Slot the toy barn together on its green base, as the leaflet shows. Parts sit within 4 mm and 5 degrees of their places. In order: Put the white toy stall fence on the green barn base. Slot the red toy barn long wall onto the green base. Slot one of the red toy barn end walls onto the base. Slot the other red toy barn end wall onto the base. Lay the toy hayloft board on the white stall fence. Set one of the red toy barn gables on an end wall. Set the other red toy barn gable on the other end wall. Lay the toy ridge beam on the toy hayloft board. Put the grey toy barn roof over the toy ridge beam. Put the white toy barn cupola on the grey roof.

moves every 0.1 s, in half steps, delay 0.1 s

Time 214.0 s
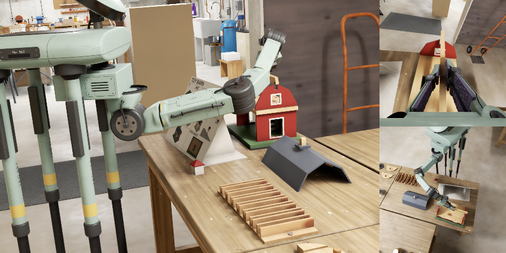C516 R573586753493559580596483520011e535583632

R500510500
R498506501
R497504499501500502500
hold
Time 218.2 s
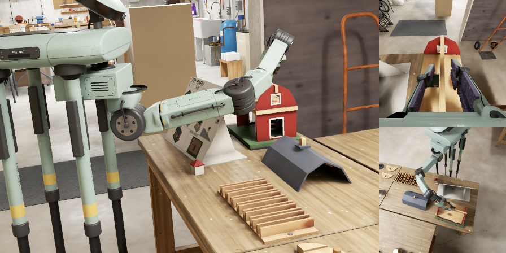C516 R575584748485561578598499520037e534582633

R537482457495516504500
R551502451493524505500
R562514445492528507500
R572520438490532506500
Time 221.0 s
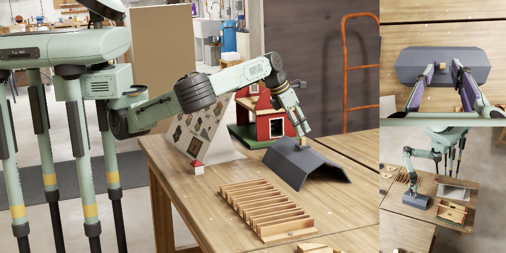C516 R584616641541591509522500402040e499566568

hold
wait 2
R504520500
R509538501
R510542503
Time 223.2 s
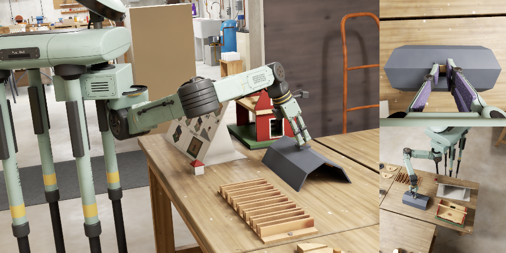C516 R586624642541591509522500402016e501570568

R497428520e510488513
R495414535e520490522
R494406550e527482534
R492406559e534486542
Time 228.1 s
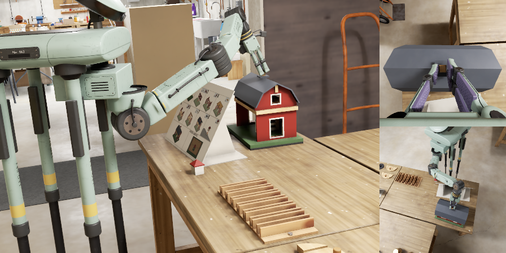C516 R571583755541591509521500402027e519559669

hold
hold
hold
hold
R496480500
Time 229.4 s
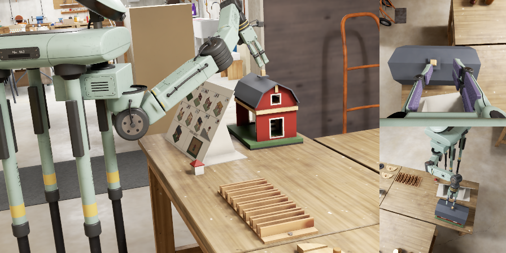C516 R568573743545589510522500402053e521554656

R495538407501496493500
R495540398503496492500
R495542392503496492500
R493540393503496492500
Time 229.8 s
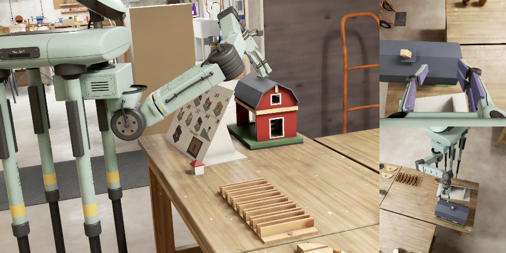C516 R567580726550586513524501403066e526557636

R493540393501496493500
R494540395501496493500
R495540396501496493500e483540388
R497542396503498492500e476548387
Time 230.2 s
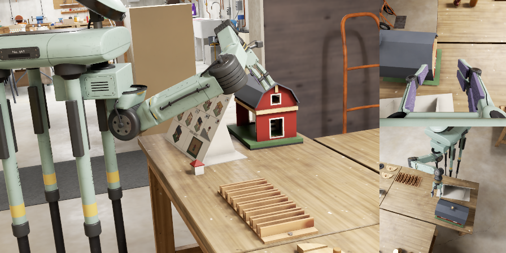C516 R565589704555582517528501404066e525562609

R496542394503498492500e465550387
R495540396501496493500e456550392
R495542396501496491500
R495546396503496490500
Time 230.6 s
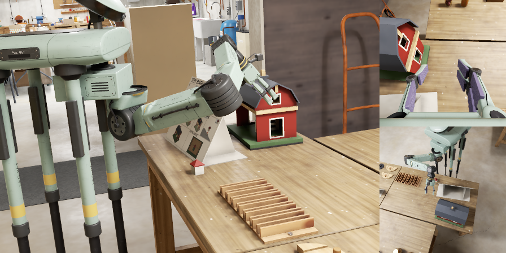C516 R564597681560577520530501405066e517572586

R495548396503496492500
R494548399501496493500
R494550399501498491500
R494550401503498490500
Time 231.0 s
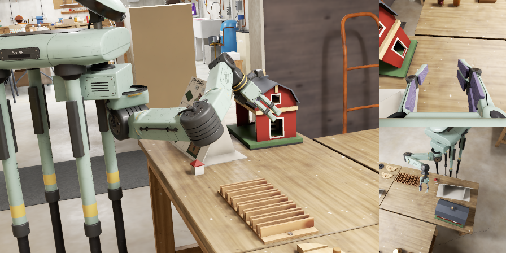C516 R562607660565573523533501406066e502586564

R494550401503496492500
R495550398503496492500
R495550396503496492500
R494550399503498490500
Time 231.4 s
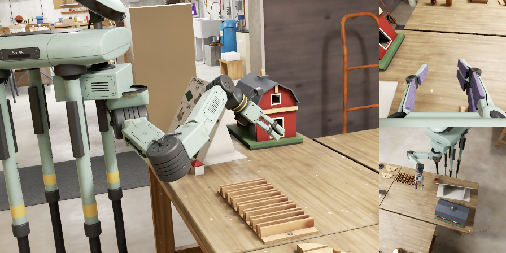C516 R561618639569567527536501407066e479604550

R493550402503498490500
R494546410501496493500
R497540417501496493500
R496532432
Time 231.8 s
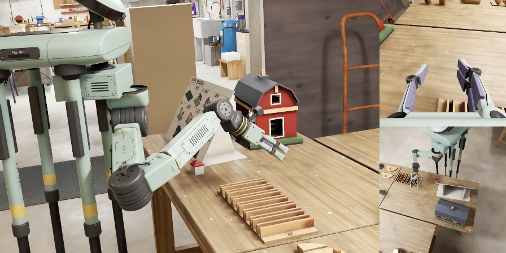C516 R560628619572562530538500408066e453621546

R497522456501500497500
R498512479
R499504492
hold
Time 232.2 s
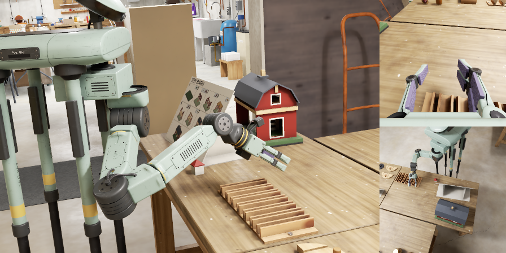C516 R559632611573560531539500408066e442627548

hold
hold
B495503500
B486507500
R499498503499500498500 B474512500
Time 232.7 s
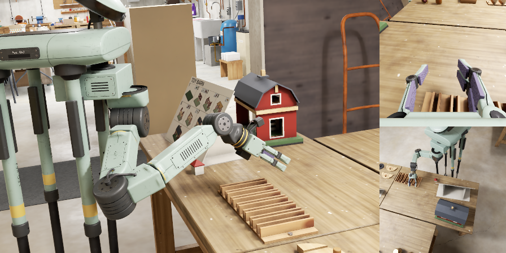C516 R558632611573561531539500408066e440627549

B464517500
B456521500
B449525500
B443528500
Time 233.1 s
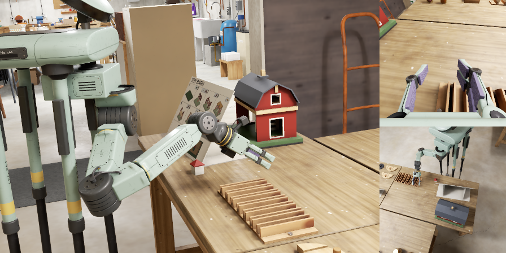C516 R546632619574560531539500408066e428627556

B440529500
B439530500
B439530500
B443528500
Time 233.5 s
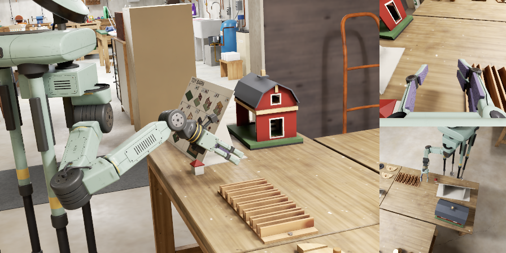C516 R519632636574560531539500408066e399627575

B446526500
B453522500
B461519500
B470515500
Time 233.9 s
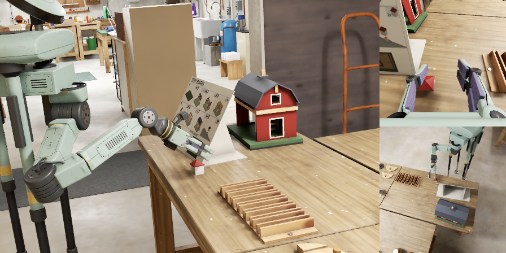C516 R499631649574560531539499408066e380627587

B480510500
B490505500
hold
hold
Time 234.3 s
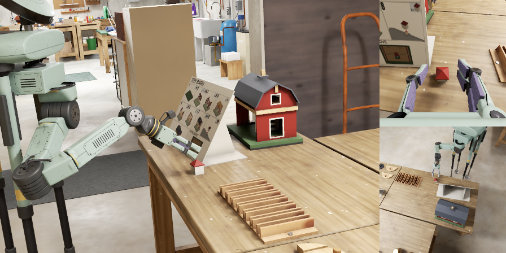C516 R492631654574560531539499408066e374627591

hold
hold
hold
R503522503
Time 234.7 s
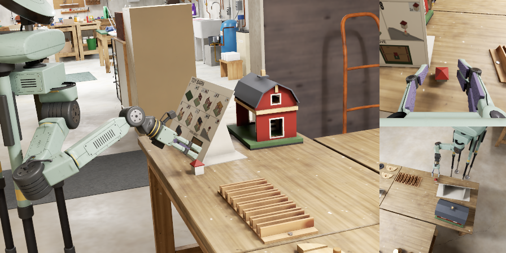C516 R492632653574560531539500408066e375627591

R505542507
R515554509
R521554509
R521550509
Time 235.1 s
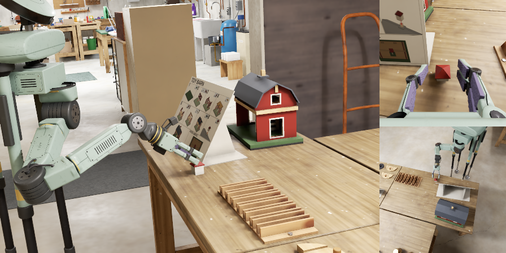C516 R494640655574560531539500408066e375633593

R516540508
R509522505
hold
R500500500
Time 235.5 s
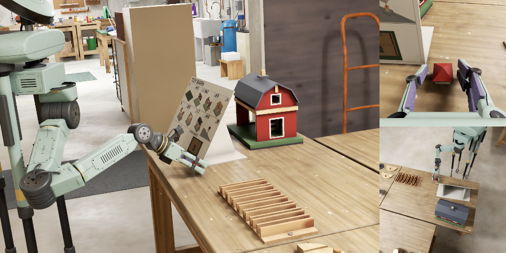C516 R497647656574560531539500408066e377636594

R500500500500500500460
R500500500500500500460
R500500500500500500460
R500500500500500500460
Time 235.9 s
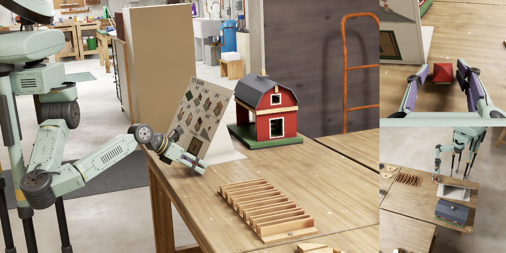C516 R497647656574560531539500408056e377636594

R500500500500500500460
R500500500500500500460
R500500500500500500461
hold
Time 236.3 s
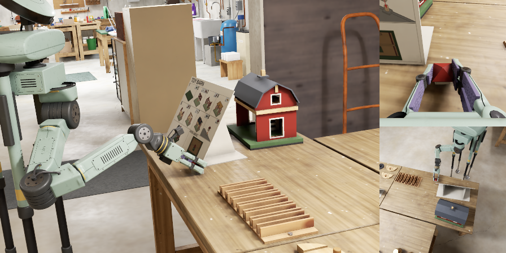C516 R497647656574560531539500408039e377636594

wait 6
R502500499
hold
R502500499
hold
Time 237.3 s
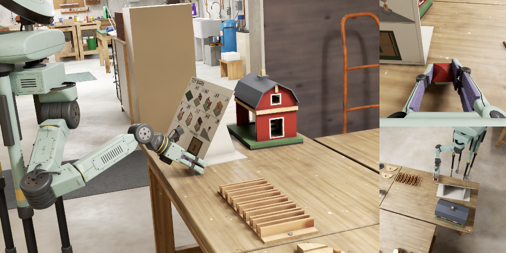C516 R498647656574560531539500408039e377636594

hold
R501476502
R502450504
R510426515
R519410527500502500500
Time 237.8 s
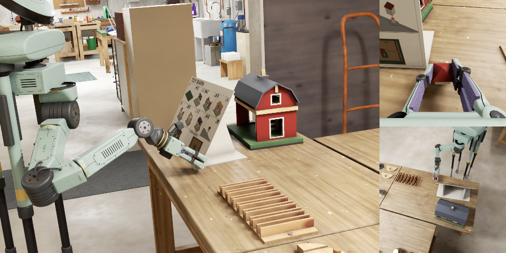C516 R498638657574560531539500408039e382631592

R528404536
R532400543500502500500
R536398546502502499500
R536400546502504499500
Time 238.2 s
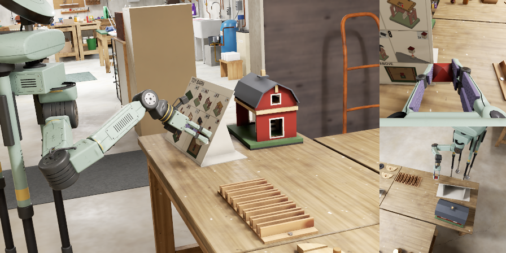C516 R504620665574561530537500407039e395620590

R534400547
R535404549499502498500
R537406550499502498500
R539404553499504498500
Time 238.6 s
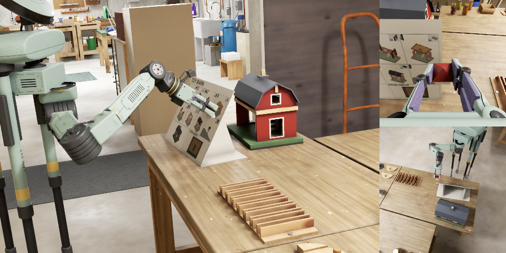C516 R512599675574561528536500407039e413603593

R539406553
R543410558501504497500
R550430566502504499500
R560448579501504497500
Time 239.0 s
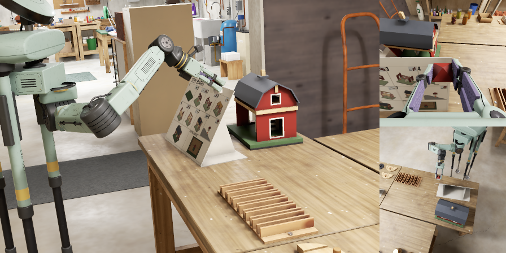C516 R522578688575561526533500406039e432582605

R565468586499504498500
R567480591499506498500
R568488593499506498500
R567490591501506497500
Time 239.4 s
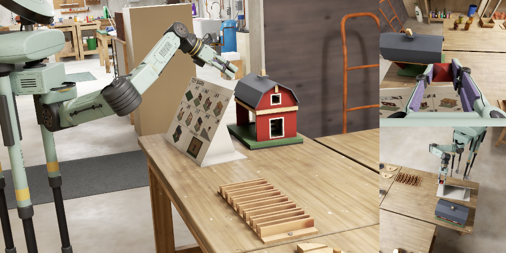C516 R536573707576561523530500404039e447573623

R568488589501506497500
R569488591
R569488591499504498500
R569490591499506498500
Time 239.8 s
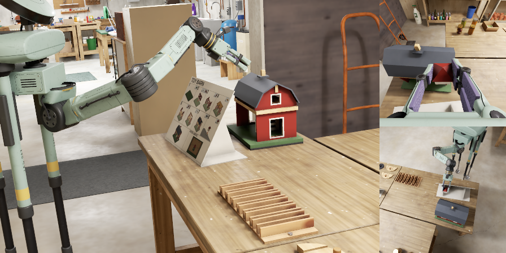C516 R551570726576561521526500404039e458568645

R569490591501506497500
R568490589501506497500
R563490580
R555494573499504498500
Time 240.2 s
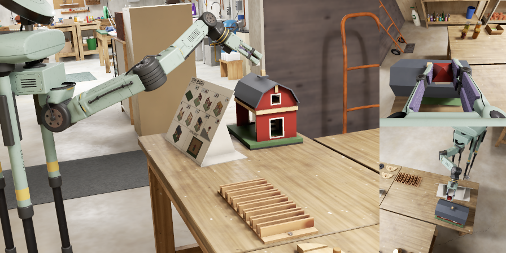C516 R565567745577561518523501403039e463565672

R545506557
R534518542498504496500
R523530525
R513536510
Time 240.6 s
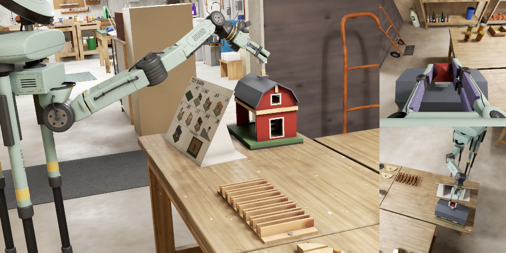C516 R572569755578560517521500402039e462566687

R505528502
R502512499
hold
hold
R502504499
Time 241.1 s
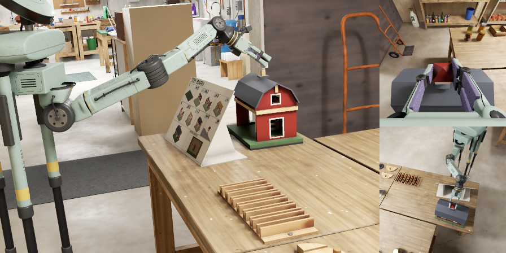C516 R573573755578560516520500402039e463568688

R499508498
R499510498500502500500
R499512498
R500512500
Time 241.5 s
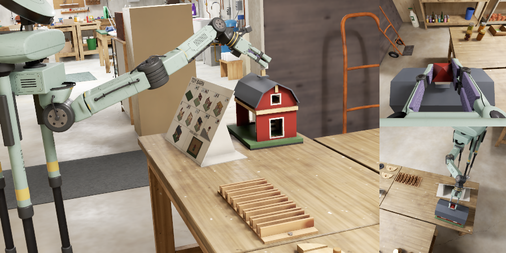C516 R573574755579560516520500402039e463569687

R500512500
R500510500
R500510500
R500510500
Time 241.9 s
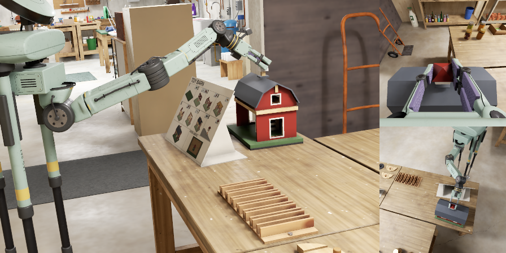C516 R573577755578560515519500402039e464570686

R500510500
R500510500
R500510500
R500512500
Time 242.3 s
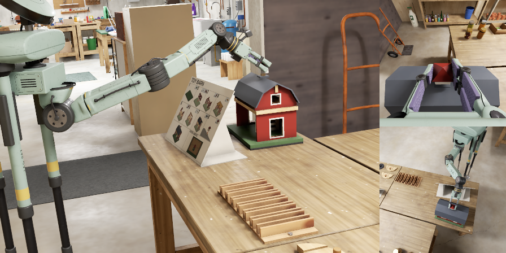C516 R573579755578560516519500402039e464571684

R500512500
R500512500
R499510498
R500508500
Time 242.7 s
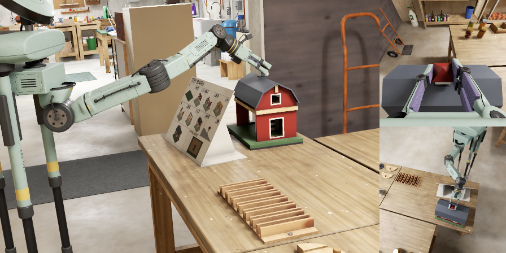C516 R573581755578560516520500402039e465572684

R500506500
hold
hold
R500502500
hold
hold
hold
R500500500
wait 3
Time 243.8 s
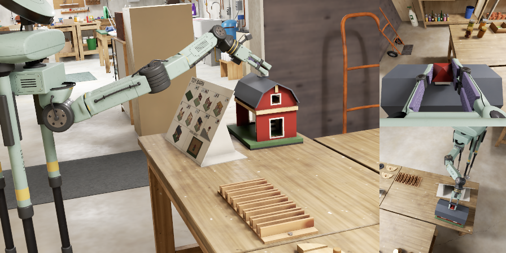C516 R573582755578560516520500402039e465572683

R500500500500500500527
hold
hold
hold
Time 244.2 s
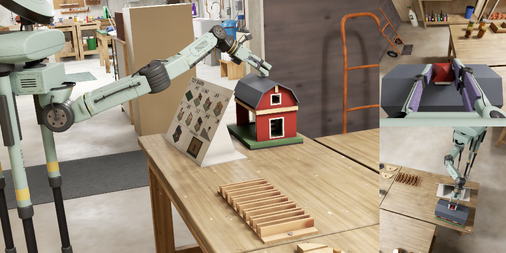C516 R573582755578560515520500402053e465572683

hold
hold
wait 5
R498500501
hold
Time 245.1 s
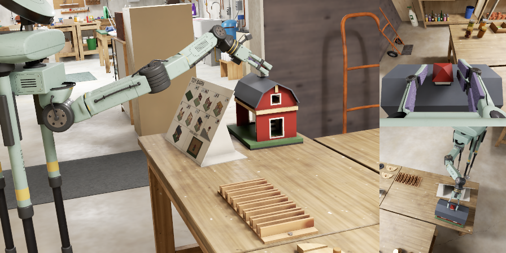C516 R573582755578560516520500402066e465572683

R500500500
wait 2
R496490500
R488474496
R476450495
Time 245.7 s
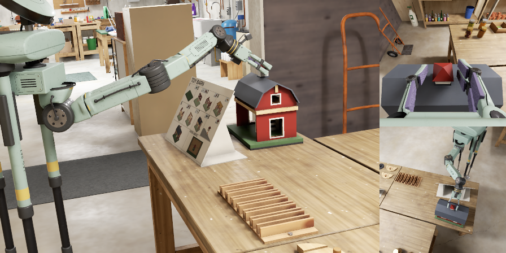C516 R572581755578560515520500402066e465572683

R467428494
R458412493500498500500
R453406491
R452410489e485462495
